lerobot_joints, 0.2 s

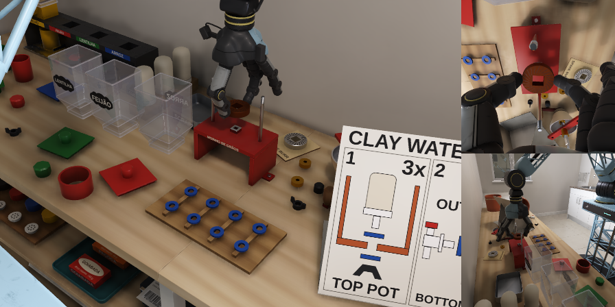R joints -15 41 -5 93 5 47 10, 769 137 166, 0 0 -100, 100 -4 0, 52, tips 0 -38 176, 30 106 170, 0 36 178, -30 107 170. Torso joints 494. Camera 22 -457 728, 62 51 -59, 64 -76 2
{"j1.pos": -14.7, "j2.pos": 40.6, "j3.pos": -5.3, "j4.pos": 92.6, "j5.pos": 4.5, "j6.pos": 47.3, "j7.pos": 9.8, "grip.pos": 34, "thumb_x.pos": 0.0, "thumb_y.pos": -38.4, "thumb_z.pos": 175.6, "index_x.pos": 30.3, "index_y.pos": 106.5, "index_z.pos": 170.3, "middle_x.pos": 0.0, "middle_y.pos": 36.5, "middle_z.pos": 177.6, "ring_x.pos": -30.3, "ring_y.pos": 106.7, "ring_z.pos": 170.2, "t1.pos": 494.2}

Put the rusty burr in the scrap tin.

{"j1.pos": -17.5, "j2.pos": 37.5, "j3.pos": -9.3, "j4.pos": 90.6, "j5.pos": 6.7, "j6.pos": 52.5, "j7.pos": 22.2, "grip.pos": 24, "thumb_x.pos": 0.0, "thumb_y.pos": -19.9, "thumb_z.pos": 170.8, "index_x.pos": 30.3, "index_y.pos": 98.4, "index_z.pos": 174.9, "middle_x.pos": 0.0, "middle_y.pos": 9.5, "middle_z.pos": 169.6, "ring_x.pos": -30.3, "ring_y.pos": 98.7, "ring_z.pos": 174.8, "t1.pos": 494.1}
